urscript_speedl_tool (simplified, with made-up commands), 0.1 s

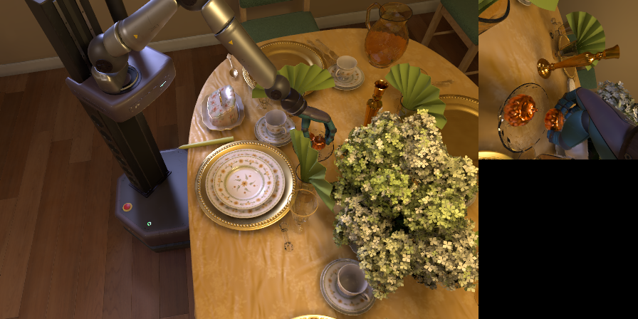R 193 959 709, 13 85 -51, 96 1 26, 39, tips 15 18 124, 21 74 126, 4 72 126, -12 66 121, -28 68 109. Camera 1080, -6 83 56, 100 7 0

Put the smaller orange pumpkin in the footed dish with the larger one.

speedl(in_tool([0.051, -0.007, 0.076, 0.07, -0.02, 0.18]), a=5)
rq_move(190)
set_thumb([0.000, 0.000, 0.000])
set_index([0.000, 0.000, 0.000])
set_middle([0.000, 0.000, 0.000])
set_ring([0.000, 0.000, 0.000])
set_little([0.000, 0.000, 0.000])
